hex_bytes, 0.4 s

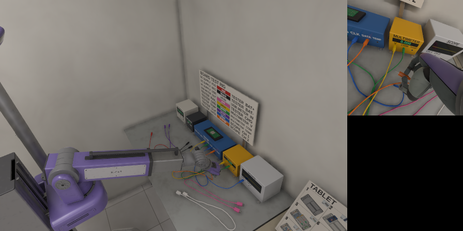R 95 1025 855, -23 94 26, 97 20 13, 0, tips 18 37 105, 19 56 103, 7 32 70, -8 29 65, -17 31 57. Base. Camera 1098, -7 57 82, 99 12 0

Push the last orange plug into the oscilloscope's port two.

586ACE6C06A2954E41FFE800800800800800800800800800800800800800800800800800800
